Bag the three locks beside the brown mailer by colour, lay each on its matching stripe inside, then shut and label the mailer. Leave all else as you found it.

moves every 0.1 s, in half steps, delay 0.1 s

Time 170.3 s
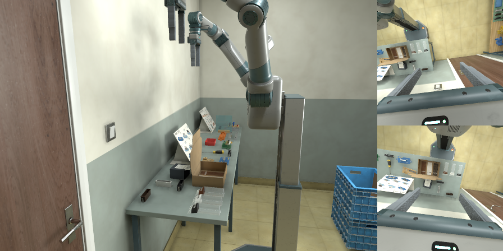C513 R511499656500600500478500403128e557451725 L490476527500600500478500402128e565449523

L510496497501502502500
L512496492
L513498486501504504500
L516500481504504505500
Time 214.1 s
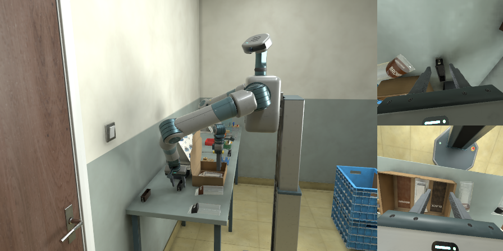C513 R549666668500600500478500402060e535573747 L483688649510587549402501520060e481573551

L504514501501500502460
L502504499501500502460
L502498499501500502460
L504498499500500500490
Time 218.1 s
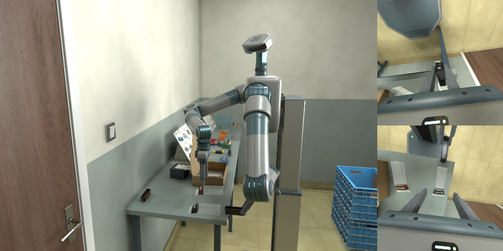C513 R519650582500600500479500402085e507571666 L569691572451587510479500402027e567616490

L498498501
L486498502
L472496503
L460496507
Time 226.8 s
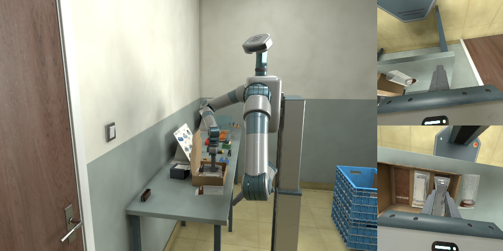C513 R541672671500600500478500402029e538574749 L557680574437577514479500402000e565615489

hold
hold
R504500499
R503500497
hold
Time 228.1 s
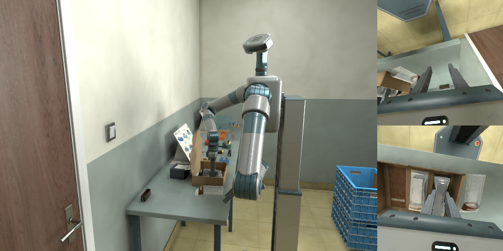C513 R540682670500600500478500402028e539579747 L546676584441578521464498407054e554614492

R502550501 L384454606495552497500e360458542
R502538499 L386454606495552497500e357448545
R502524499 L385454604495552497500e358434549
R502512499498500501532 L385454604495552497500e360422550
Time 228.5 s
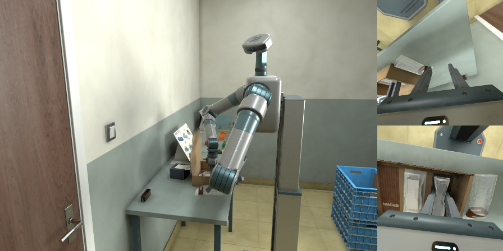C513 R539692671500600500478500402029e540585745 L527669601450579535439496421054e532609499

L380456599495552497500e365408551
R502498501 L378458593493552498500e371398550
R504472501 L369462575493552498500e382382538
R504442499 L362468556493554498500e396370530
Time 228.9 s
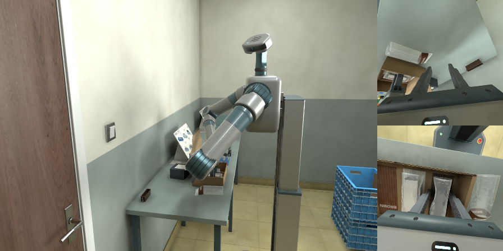C513 R539693671500600500478500402061e541585745 L507663618463581545418494443054e510596507

R506410498 L356476529493552498500e412362518
R510394497 L352484503496550499500e424356517
R523394494 L356490481496546499500e435362520
R537404490 L361496467496542501500e441366528
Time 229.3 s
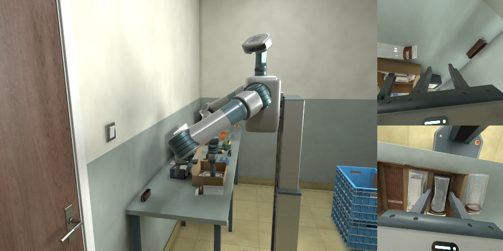C513 R540682671500600499478499402061e540579748 L484659625478584550405493470054e494574511

R544428486502500499500 L377496465496536501500e449384541
R542454488 L394498467497530503500e457406547
R539474490 L407498471497524503500e474446534
R535484491 L414500472497524503500e492498517
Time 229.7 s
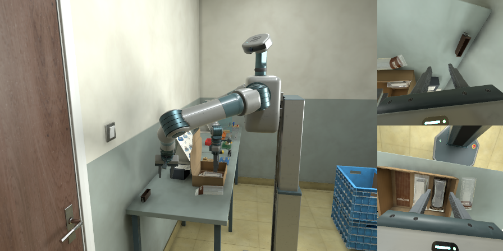C513 R545668669500600500478500402061e538575749 L462659620490585552401493492054e486554516

R525488493 L409502471496526501500e509548502
L407502469496528501500e515578502
L406514467498530501500e515592517
L409546471498526501500
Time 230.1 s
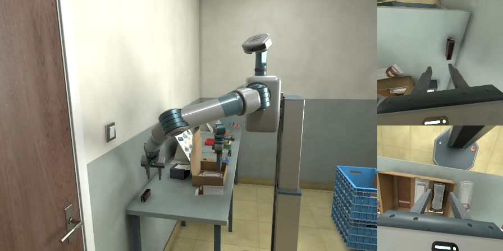C513 R549666668500600500478500402061e538577748 L446659615496586551401492507054e486557518

L422578480499522502500
L447592489
L472584497
L492554500
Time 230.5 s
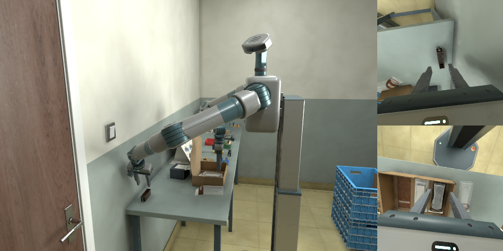C513 R549666668500600500478500402061e538577748 L432669611503586551402492520054e487572526

hold
hold
L502500499
R502500499 L502498499500500500500
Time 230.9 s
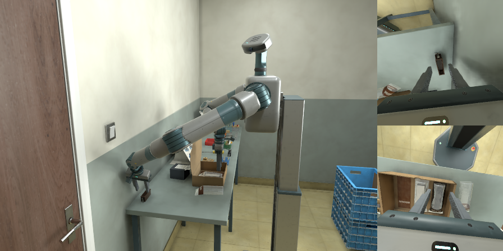C513 R550666668500600500478500402061e538577748 L431676611503586551403491520054e487577529

hold
hold
L502524508
L502550514
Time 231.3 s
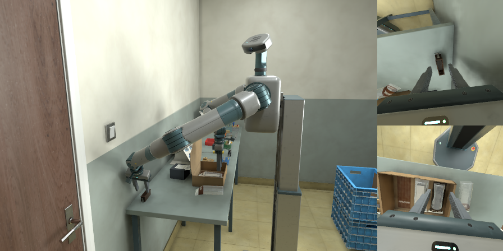C513 R549666668500600500478500402061e538577748 L431676611503586551402491520054e487577529

L503568518
L502566516e506546559
L501556512
L502546508
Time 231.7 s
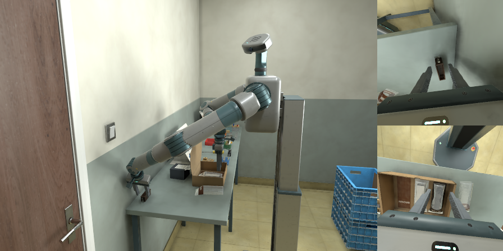C513 R549666668500600500478500402061e538577748 L431685614503586551403492521054e489584536

L501528504
L503512503501500502460
L502502499499500502460
L502498499500500500463
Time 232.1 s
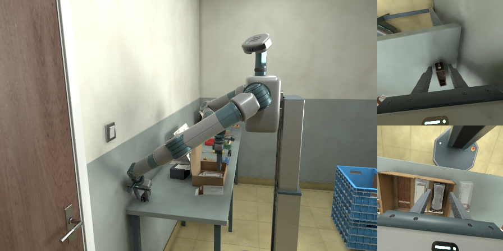C513 R549666668500600500478500402061e538577748 L431692615503586551403492521037e490588541

hold
L502498499500500500500
hold
L502494499
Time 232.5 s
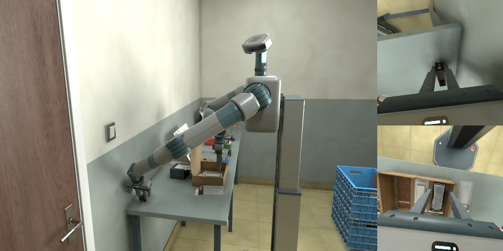C513 R550666668500600500478500402061e538577748 L431692615503586551403492521027e490588541

L501468498
L502438493
L510410485500498500500
L527402476500492500500e490428418
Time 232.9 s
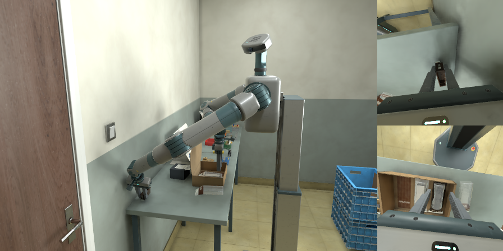C513 R549666668500600500478500402061e538577748 L431687614503586551403491520027e489586538

L554412456499482498500e505420389
L581426441501472498500e519420372
L600444427503464495500e533424369
L610452424505458495500e543432374
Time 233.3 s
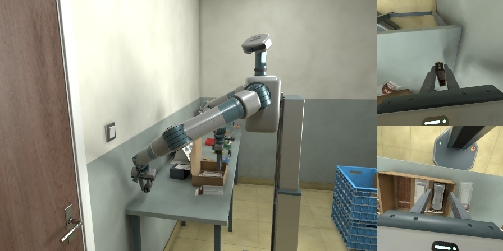C513 R549666668500600500478500402061e538577748 L439673607497587550401491510027e489572521

L611462426505454495500e561462380
L606470432505452495500e584506382
L598476434505448496500e602536387
L595480431503442497500e609546398
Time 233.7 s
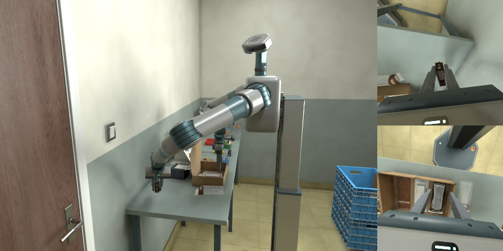C513 R550666667500600500478500402061e538577748 L456667595486586549402493484027e498564500

L596482426504436499500e611538406
L601486421504430499500
L604490418506424498500
L609494414506422498500
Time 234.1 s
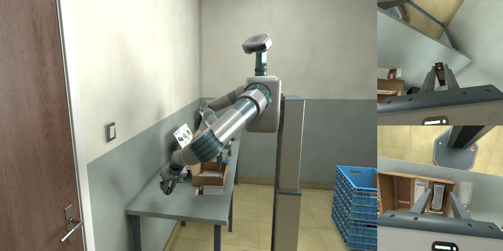C513 R550666667500600500478500402061e538577748 L470665584472586544411495454027e516571483

L611498412506420500500
L612504409506420500500
L612508409506420500500
L604510418506428500500
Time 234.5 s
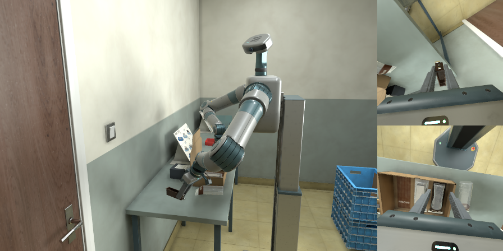C513 R550666667500600500478500402061e538577748 L490665567455585528445498417027e534575473

L591508430504438501500
L565506451502456501500
L538502473
L516500489500490500500
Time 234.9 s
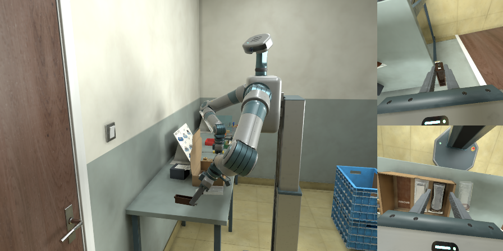C513 R550666667500600500478500402061e538577748 L504667556447584513475500403027e545578469

L506498498500496500500
hold
L502498501
hold
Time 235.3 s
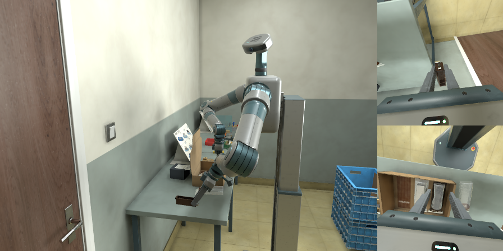C513 R549666667500600500478500402061e538576748 L505667555447584512478500402027e546579469

B494496500
B484489500
B472481500
B462474500
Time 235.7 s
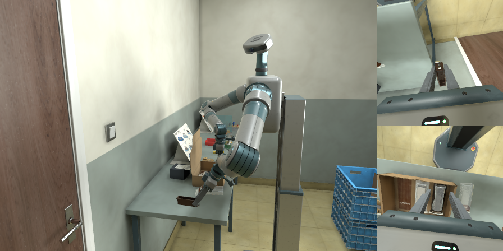C513 R553667669501600500478501402061e541577749 L508668556448584512478500402027e549579470

B453468500
B448464500
B447463500
B448464500
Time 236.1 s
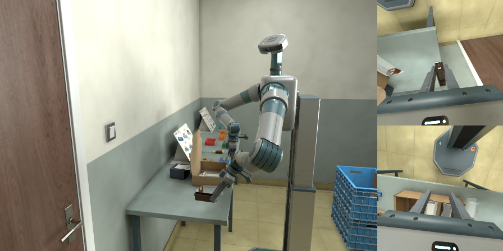C513 R577666678500600500478500402061e562577758 L532667566447584512478500402027e569579478

B451467500
B458471500
B467477500
B477484500
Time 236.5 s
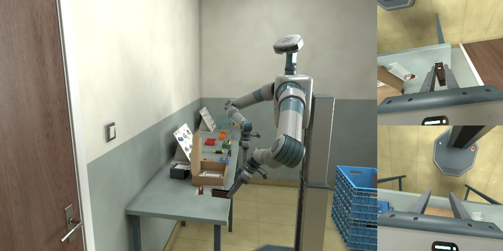C513 R598666687500600500478500402061e584576766 L553667574447584512478500402027e592579487

B488492500
hold
hold
hold
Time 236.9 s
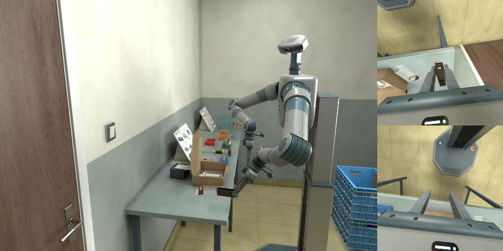C513 R603666689500600500478500402061e591576769 L558667576447584512478500402027e599579490

hold
hold
hold
hold
